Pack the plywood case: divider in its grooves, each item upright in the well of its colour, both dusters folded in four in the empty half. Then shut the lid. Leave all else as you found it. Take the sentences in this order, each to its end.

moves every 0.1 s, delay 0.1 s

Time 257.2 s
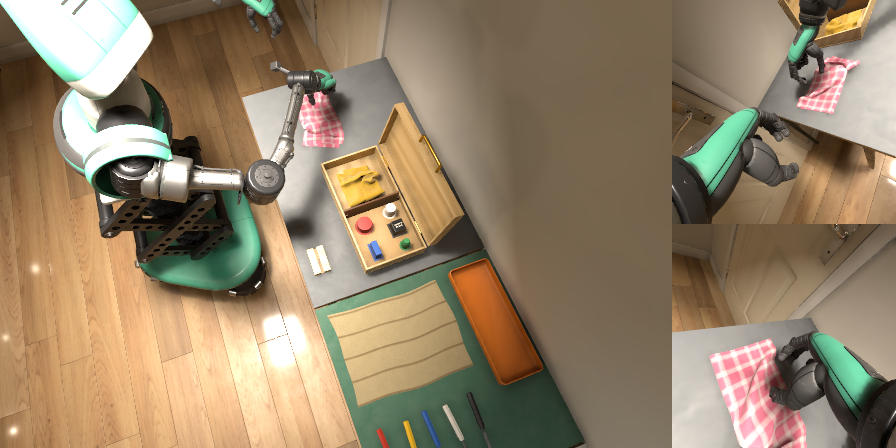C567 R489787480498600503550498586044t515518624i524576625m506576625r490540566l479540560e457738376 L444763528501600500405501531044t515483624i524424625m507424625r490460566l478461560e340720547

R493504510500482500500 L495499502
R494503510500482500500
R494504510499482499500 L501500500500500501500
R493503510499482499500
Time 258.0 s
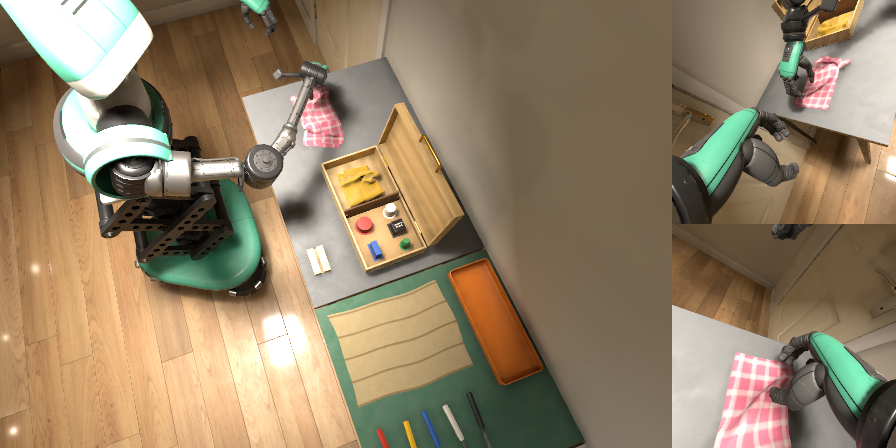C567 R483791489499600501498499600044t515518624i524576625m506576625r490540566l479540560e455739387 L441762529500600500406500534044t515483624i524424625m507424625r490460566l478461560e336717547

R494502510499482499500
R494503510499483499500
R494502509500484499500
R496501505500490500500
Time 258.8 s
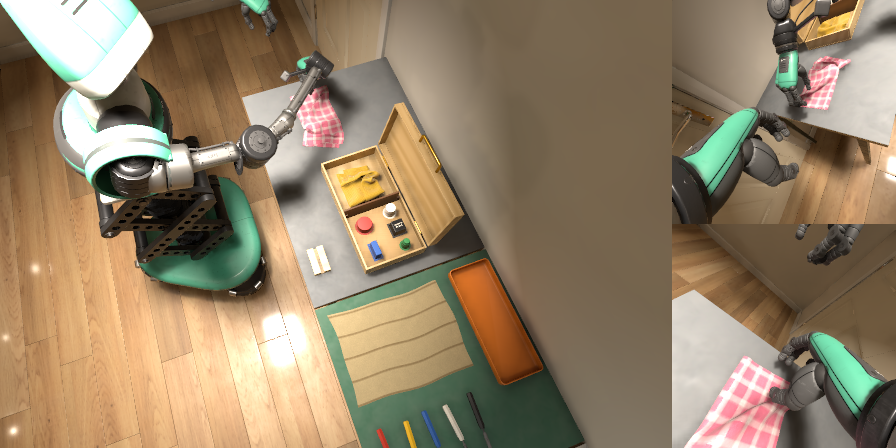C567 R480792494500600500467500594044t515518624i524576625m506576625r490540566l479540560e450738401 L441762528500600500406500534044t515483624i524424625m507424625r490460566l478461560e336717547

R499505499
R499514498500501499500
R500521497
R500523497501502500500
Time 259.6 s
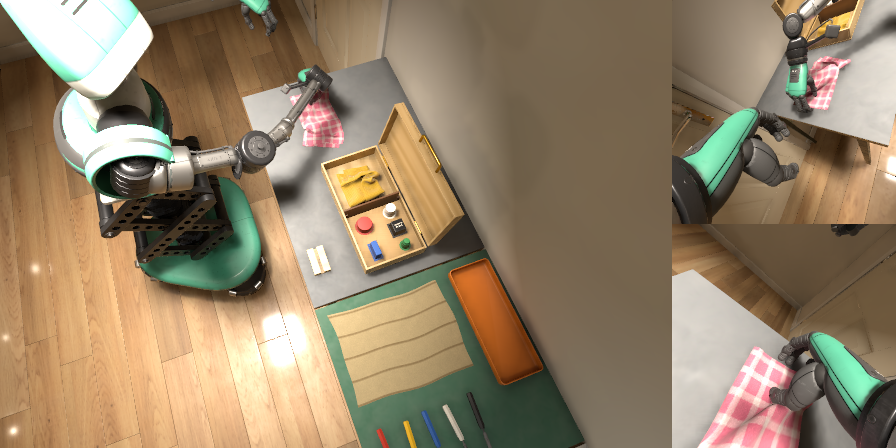C567 R480804493501600500469500595045t515517624i524576625m506576625r490540566l479540560e448743401 L441762528500600500406500534044t515483624i524424625m507424625r490460566l478461560e336717547

R500506499
R501504499
hold
R501503499
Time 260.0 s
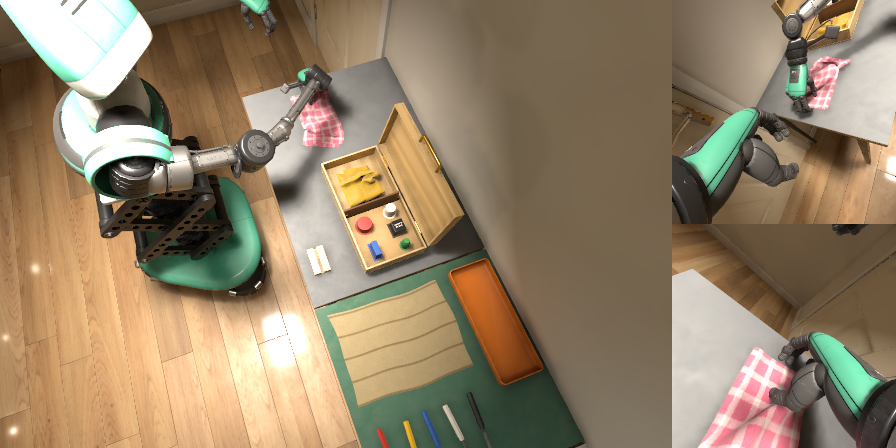C567 R480804493501600500469500595045t515516624i524576625m506576625r490540566l479540560e448743401 L441762528500600500406500534044t515483624i524424625m507424625r490460566l478461560e336717547

R501502498t500506500i500495500m500495500
R501502497
R501502496t500506500i500495500m500495500
R501502497i500495500m500495500
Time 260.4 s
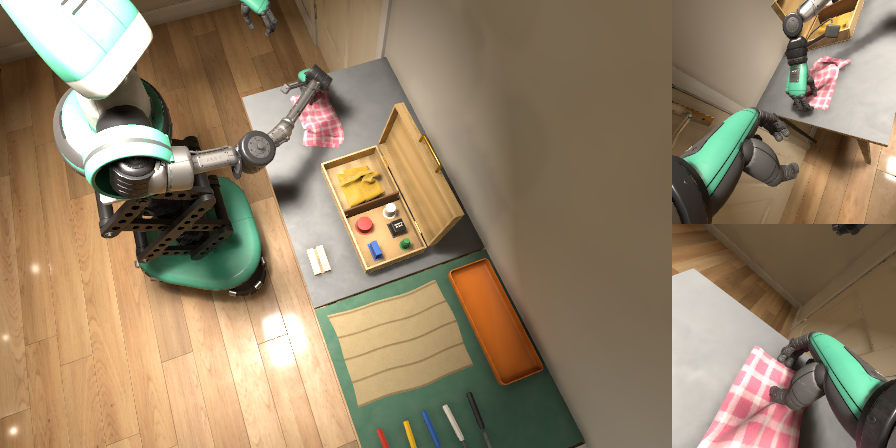C567 R480804492501600500469500595038t515519624i524572625m506572625r490540566l479540560e448743401 L441762528500600500406500534044t515483624i524424625m507424625r490460566l478461560e336717547

R501502497t500504500i500495500m500495500
R501502497t500504500i500495500m500495500
R501503497t500504500i500495500m500495500
R501502496t500504500i500495500m500495500
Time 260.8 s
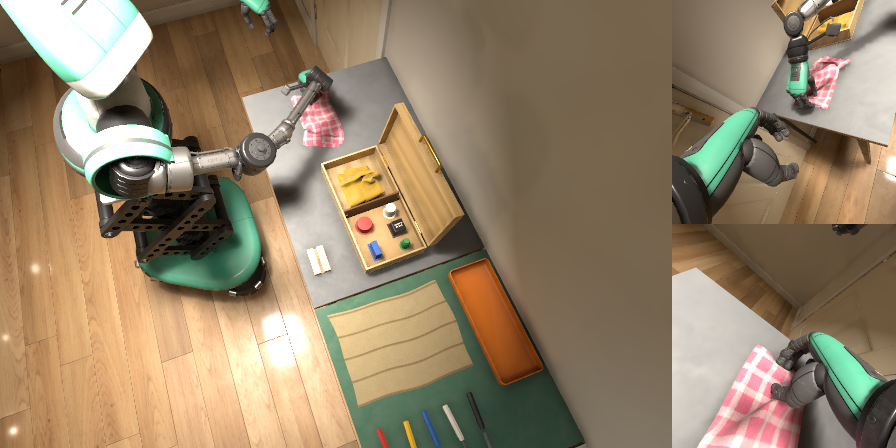C567 R480804491501600500469500595028t515523624i524566625m506566626r490540566l479540560e449744399 L441762528500600500406500534044t515483624i524424625m507424625r490460566l478461560e336717547

R501502496t500504500i500495500m500494500
R501503497t500504500i500495500m500494500
R501502497t500503501i500495500m500494500
R501502496t500504501i500494500m500494500
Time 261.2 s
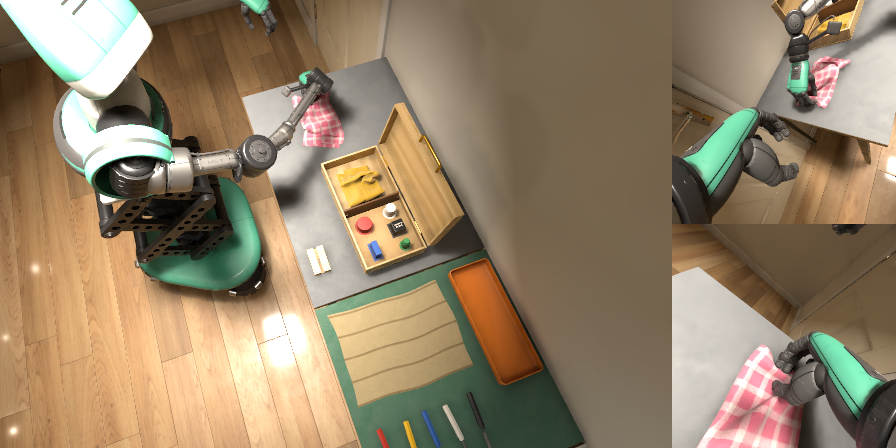C567 R481804490501600500469500595016t515528624i524560626m506559626r490540566l479540560e449744398 L441762528500600500406500534044t515483624i524424625m507424625r490460566l478461560e336717547

R501503497t500504500i500494500m500494499
R501503496t500506500i500494500m500494500
R501503496t500506500i500494500m500494500
R502503496t500506500i500493499m500494500
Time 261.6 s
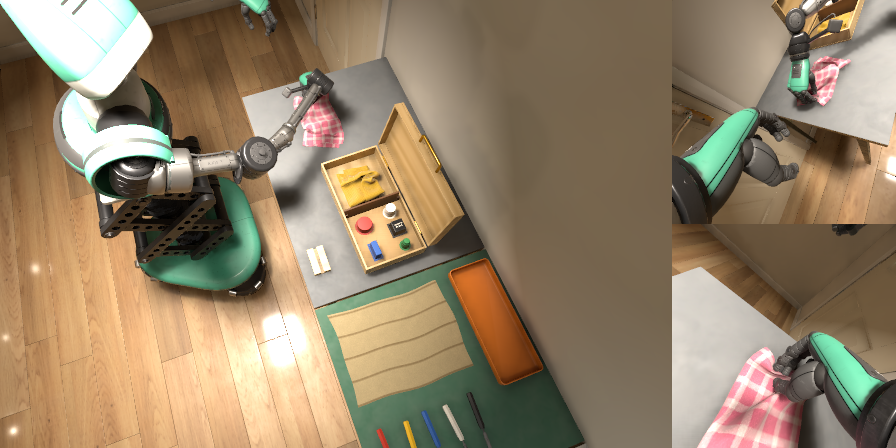C567 R481804489501600501469500595006t515533625i524554626m506554626r490540566l479540560e450744397 L441762529500600500406500534044t515483624i524424625m507424625r490460566l478461560e336717547

Rt500508499i499493498m500498498
R501504496t500509499m500498498
Rt501510497i498496498m499493497
R501503498t502522492i496490496m498487495r500500498l500500498
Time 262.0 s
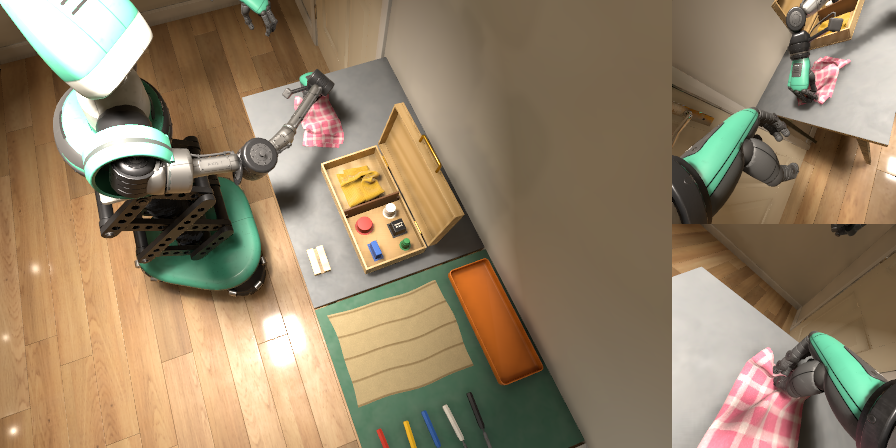C567 R481804489501600501469500595000t515536626i524549625m507553626r490540566l479540560e450744396 L441762529500600500406500534044t515483624i524424625m507424625r490460566l478461560e336717547

Rt504534484i494484492m498481490r500500497
Rt505538480i494482491m499480488l501500497
Rt505538481r500500497
Rm499482489r500500497l501501498
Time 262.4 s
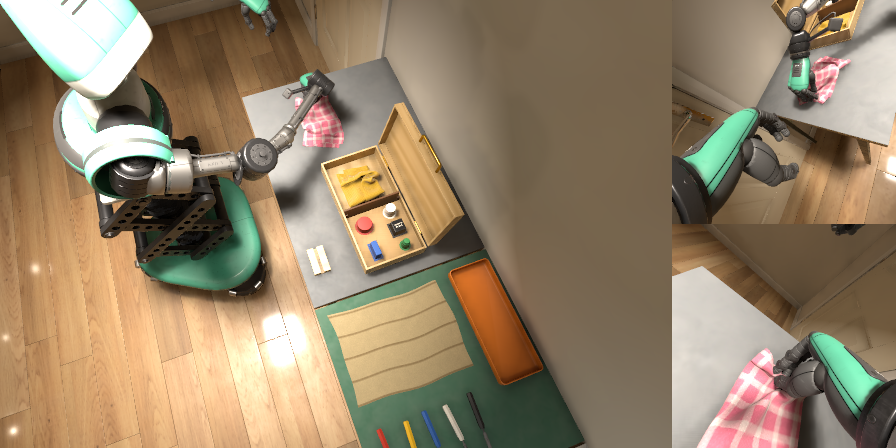C567 R481804488501600500469500595000t515537625i524548625m505550626r490540563l479540557e450744396 L441762528500600500406500534044t515483624i524424625m507424625r490460566l478461560e336717547

Rl500500498
R500498500r500500497l500500498
R500491500l500500498
R499484499t505537481r500501497l500501498
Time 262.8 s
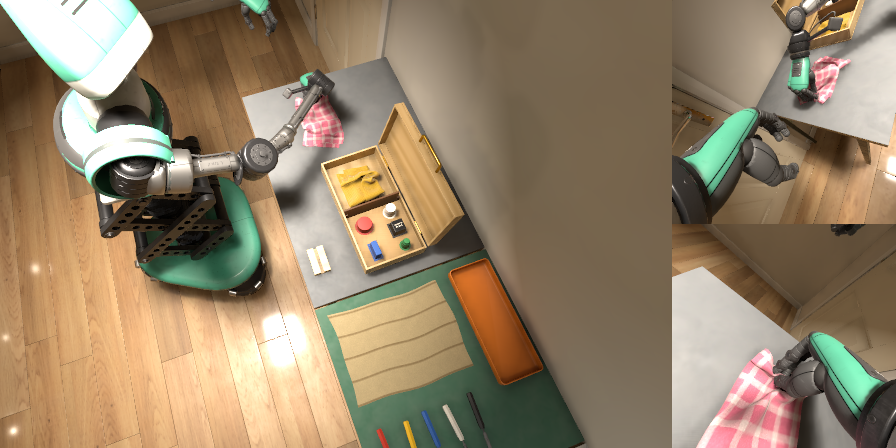C567 R481803488501600500469500595000t515537625i524549625m506550626r490540560l479540555e450744396 L441762529500600500406500534044t515483624i524424625m507424625r490460566l478461560e336717547

R499478499l500501498
R500474499r499501498l500501498
R500475500r499501498l500501498
R500481499
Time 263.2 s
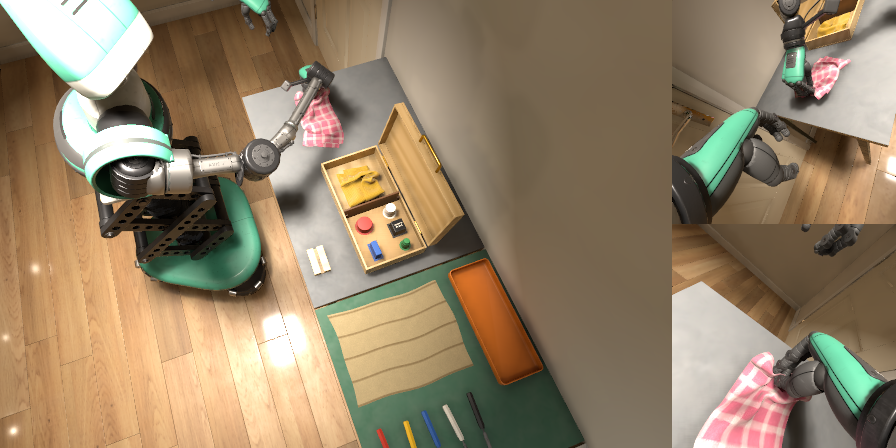C567 R481794488501600501469500595000t515537625i524549625m506550626r490541557l478541552e452742394 L441762529500600500406500534044t515483624i524424625m507424625r490460566l478461560e336717547

R500489500r500501499
Rr500501500
hold
Rr500501500
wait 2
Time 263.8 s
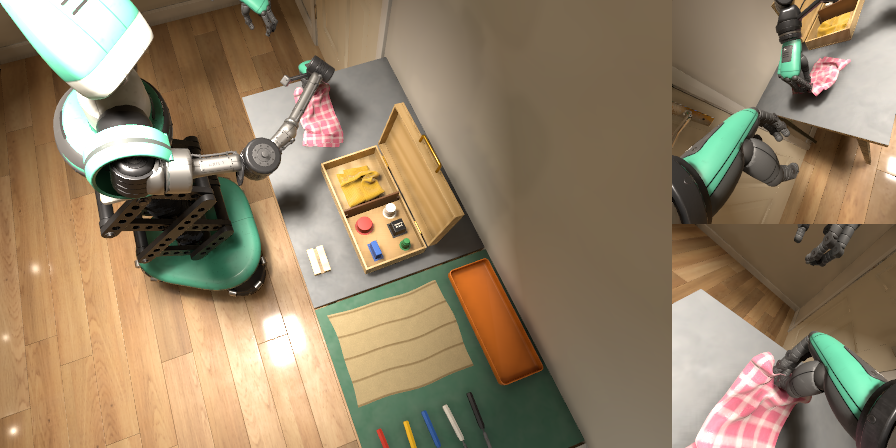C567 R481790488500600501469500595000t515537625i524549625m506550626r490543556l478542551e453740393 L441762529500600500406500534044t515483624i524424625m507424625r490460566l478461560e336717547

R500498498
R505487492
R512475485
R516465480499499500500
R519459476e509480485
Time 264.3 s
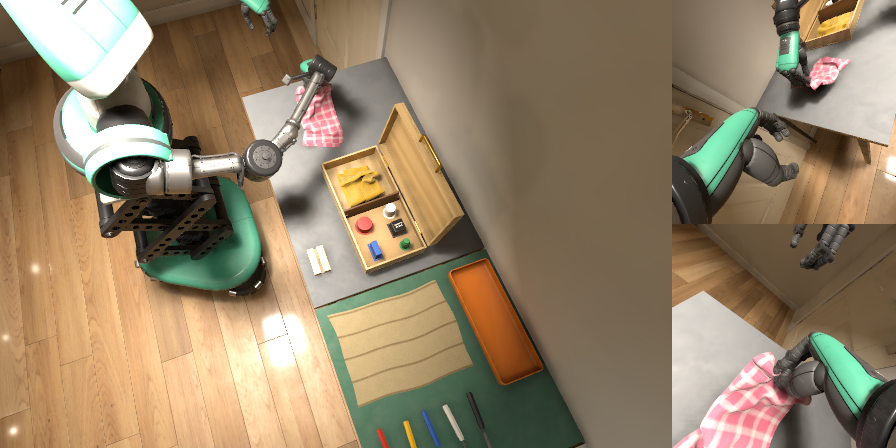C567 R484784485500600501469500595000t515537625i524549625m506550626r490543556l478542551e454738391 L441762529500600500406500534044t515483624i524424625m507424625r490460566l478461560e336717547

R520458473500499500500e510479483
R520460471
R521465467
R522471462500499499500
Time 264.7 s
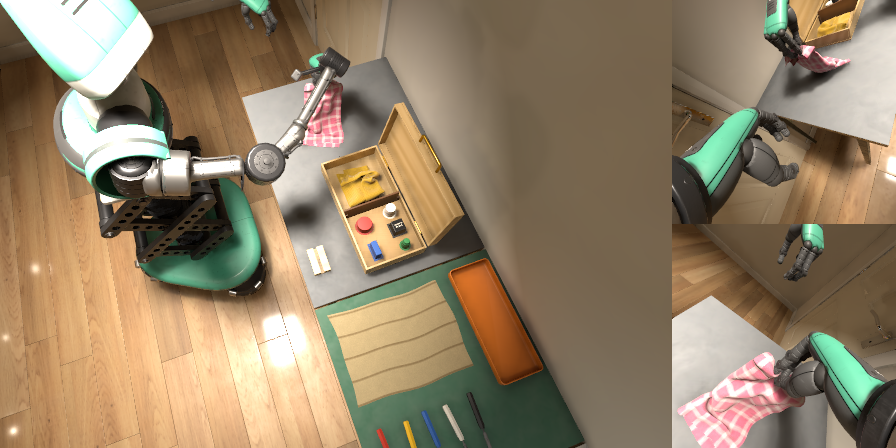C567 R492767474501600501468500595000t515537625i524549625m506550626r490543556l478542551e458730383 L441762529500600500406500534044t515483624i524424625m507424625r490460566l478461560e336717547

R522479458
R522485455500500499500
R522491453500500498500e501495471
R522494452500500498500e500495470
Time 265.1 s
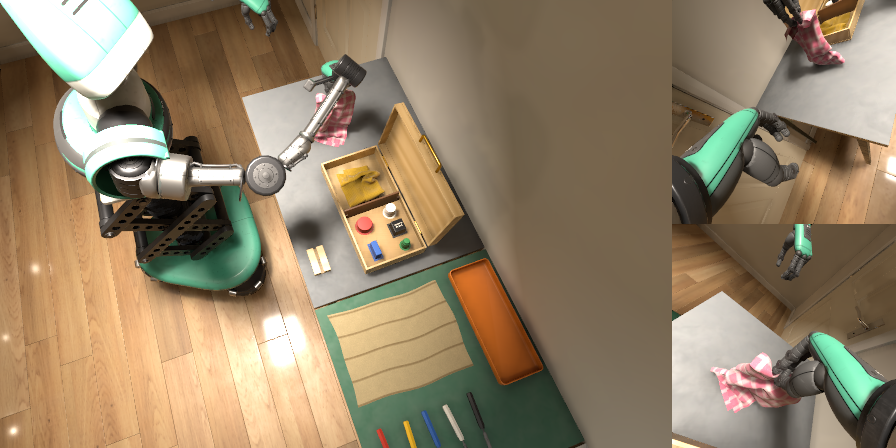C567 R502757456502600501467500595000t515537625i524549625m506550626r490543556l478542551e460727373 L441762529500600500406500534044t515483624i524424625m507424625r490460566l478461560e336717547

R521497452500500498500e498498472
R521501452501500498500e497501474
R521505452501500497500e495502474
R520512452501500497500e494504475
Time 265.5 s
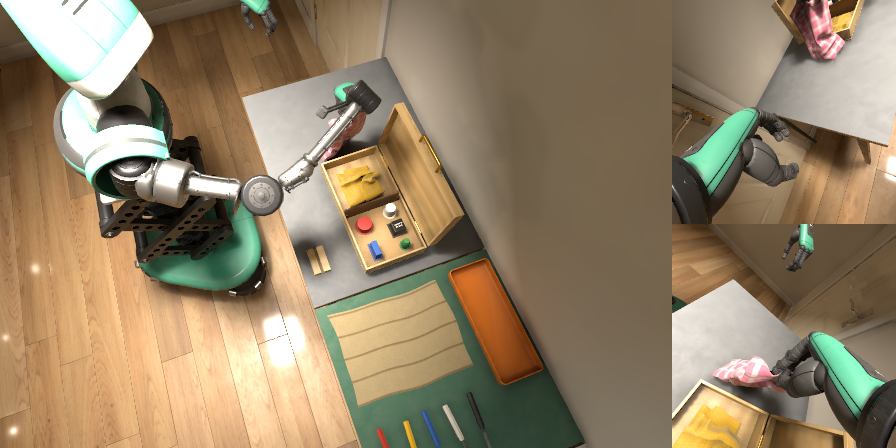C567 R511755434506600502467500595000t515537625i524549625m506550626r490543556l478542551e459726360 L441762529500600500406500534044t515483624i524424625m507424625r490460566l478461560e336717547

R518517455501500497500e493505476
R517520457501500496500
R516521460501500496500
R514521463501500497500
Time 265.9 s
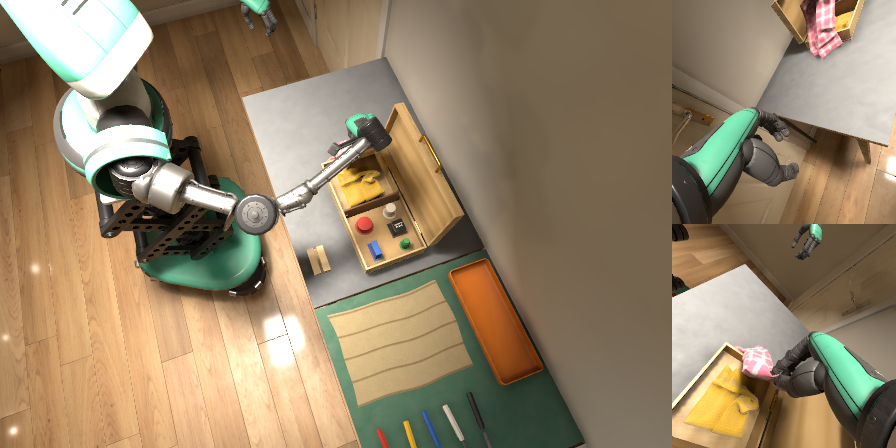C567 R520762414512599504467500595000t515537625i524549625m506550626r490543556l478542551e456728349 L441762528500600500406500534044t515483624i524424625m507424625r490460566l478461560e336717547

R513521466501500497500
R513520468501500497500
R512519470501500497500
R511517472
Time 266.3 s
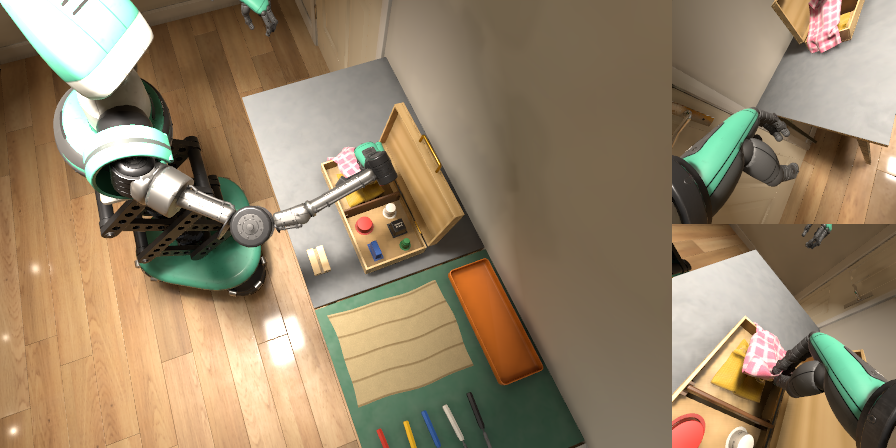C567 R526771398516599506467500595000t515537625i524549625m506550626r490543556l478542551e454731344 L441762529500600500406500534044t515483624i524424625m507424625r490460566l478461560e336717547

R510516474500500498500
R508514478501500498500
R505508487
R501502496500500499500
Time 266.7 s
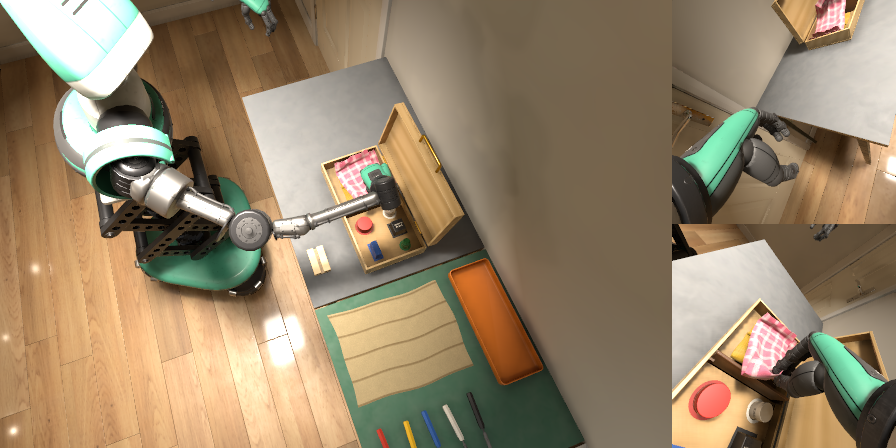C567 R530778387519598507467500595000t515537625i524549625m506550626r490543556l478542551e453733342 L441762529500600500406500534044t515483624i524424625m507424625r490460566l478461560e336717547

hold
hold
R500500500
hold
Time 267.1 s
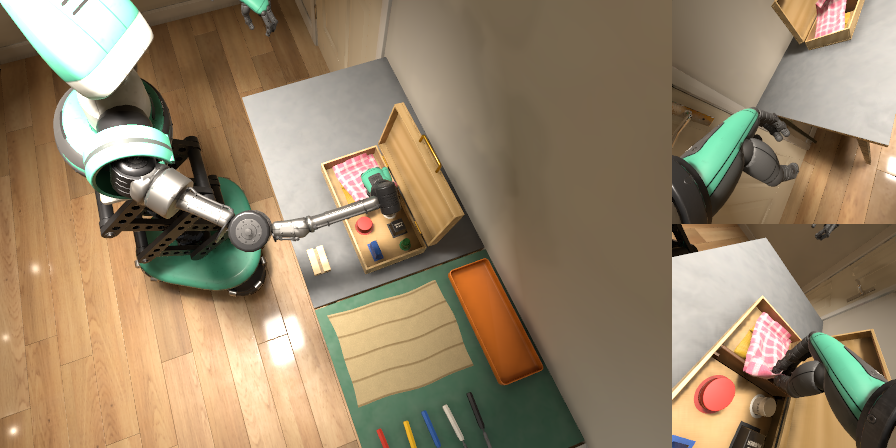C567 R530779386520598507467500595000t515537625i524549625m506550626r490543556l478542551e453733342 L441762529500600500406500534044t515483624i524424625m507424625r490460566l478461560e336717547

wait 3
R503499491
R506499485
R502498495502500502500
R495497511503500504500
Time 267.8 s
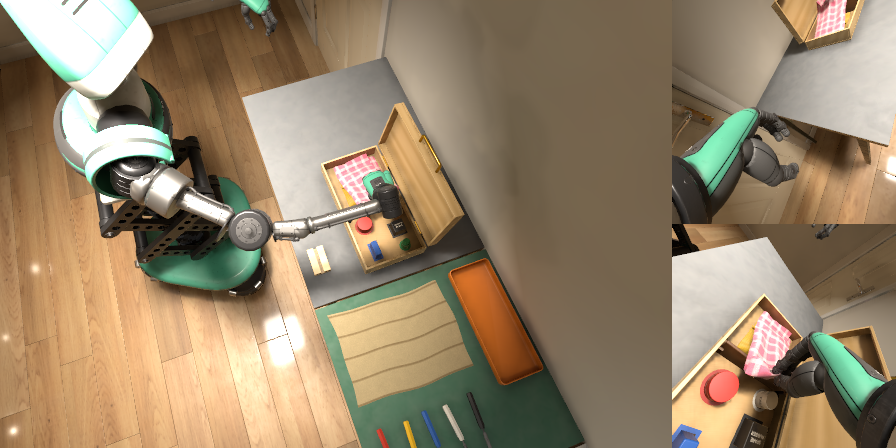C567 R532779382520598507467500595000t515537625i524549625m506550626r490543556l478542551e453732343 L441762529500600500406500534044t515483624i524424625m507424625r490460566l478461560e336717547

R490496524504499505500e501501504
R486497532506499506500e500503503
R486499533507500506500
R486504532508500505500
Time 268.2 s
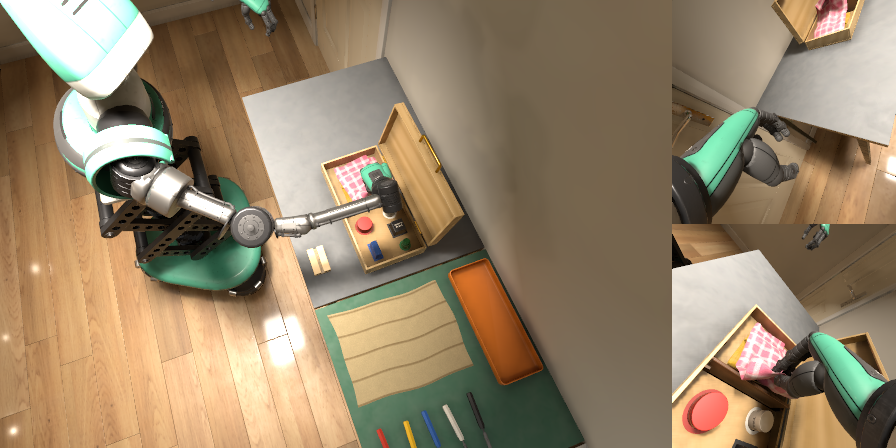C567 R528778392513598514467491594000t515537625i524549625m506550626r490543556l478542551e454733345 L441762529500600500406500534044t515483624i524424625m507424625r490460566l478461560e336717547

R487508529509500505500
R489511527509500504500
R490514526510500504500
R490515524510500504500
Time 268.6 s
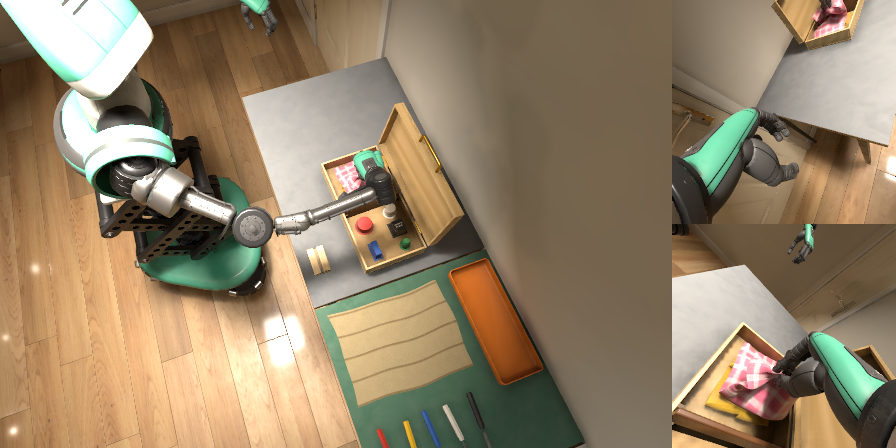C567 R522781405506596526468477592000t515537625i524549625m506550626r490543556l478542551e453738347 L441762528500600500406500534044t515483624i524424625m507424625r490460566l478461560e336717547

R492516520509500503500
R494517516507500502500
R496517511504500501500
R497516506502500500500
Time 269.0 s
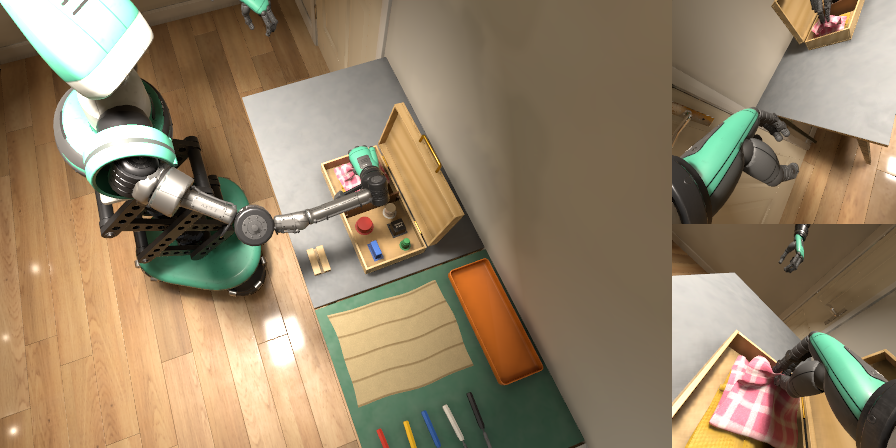C567 R519788415502592538470464588000t515537625i524549625m506550626r490543556l478542551e452744351 L441762529500600500406500534044t515483624i524424625m507424625r490460566l478461560e336717547

R498514503
R499513501i493483492
R500507500t503526488i496491495m499490493r500499502l500499501
R500502500t501505497i499506500m500506498r500499504l500499503
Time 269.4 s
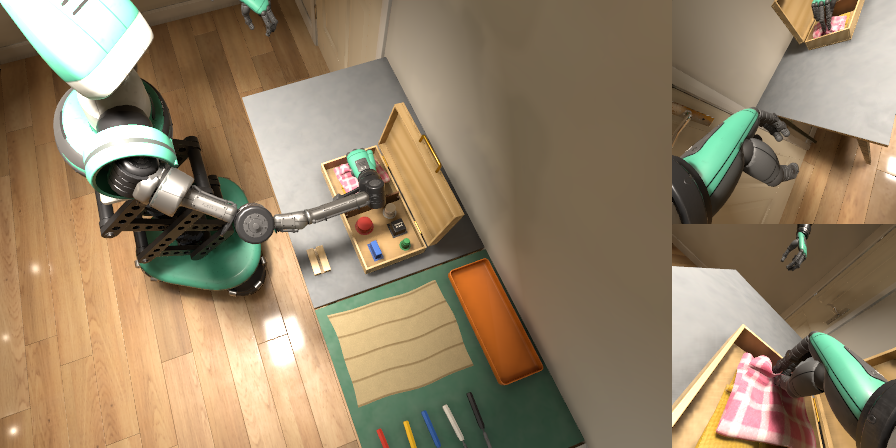C567 R518795417502592540469463588000t515537625i525548625m506550626r490543556l478542551e451747353 L441762529500600500406500534044t515483624i524424625m507424625r490460566l478461560e336717547

Rt500490499i499518500m501516500r500497507l501497506
Rt501486500i500517500m501518500r500498507l501498507
Rt500485501i500515500m501514501r500499505
Rt500494501i500506500m500505500
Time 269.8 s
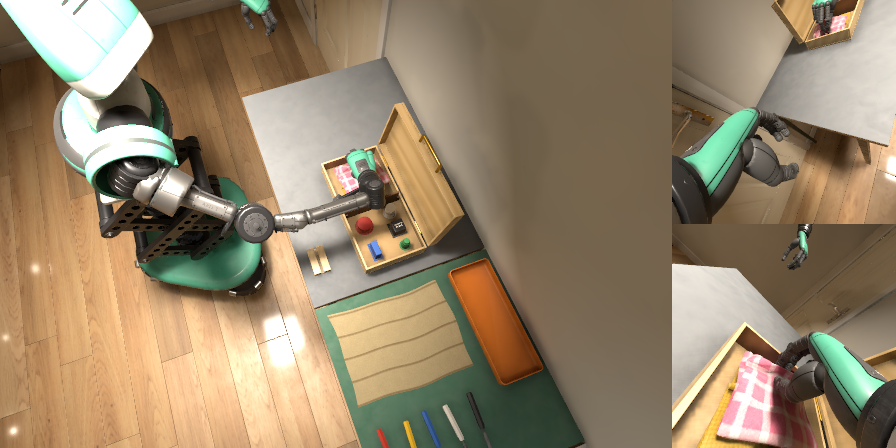C567 R518795417502592540470463588018t515531624i524563625m506564625r490540563l479539557e451747353 L441762529500600500406500534044t515483624i524424625m507424625r490460566l478461560e336717547

Ri500501500r500500502
R500500500t500501500m500499500r500500501
hold
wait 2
R500498500t500497500i500503500m500503500
